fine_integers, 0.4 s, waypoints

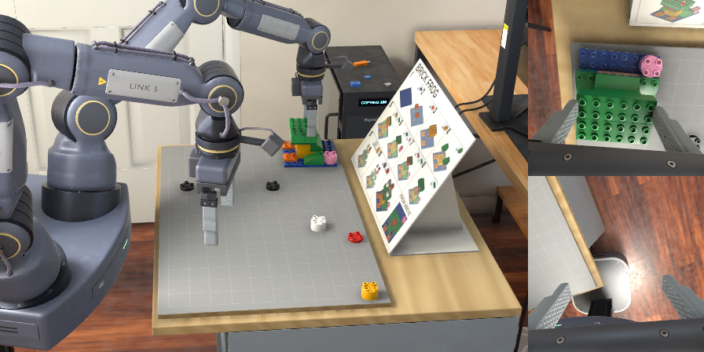R 421 -162 287, 0 0 -100, 0 -100 0, 110. L 474 594 101, 1 0 -100, 22 -98 0, 89. Base. Camera 689 -1326 1031, -15 86 -49, 99 17 1
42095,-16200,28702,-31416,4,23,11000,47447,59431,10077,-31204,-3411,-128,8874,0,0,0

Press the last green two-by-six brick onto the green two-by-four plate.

42146,-16069,28744,-31423,1,15,11000,47444,59423,9945,-31215,-3551,-52,10373,8,-6,-6
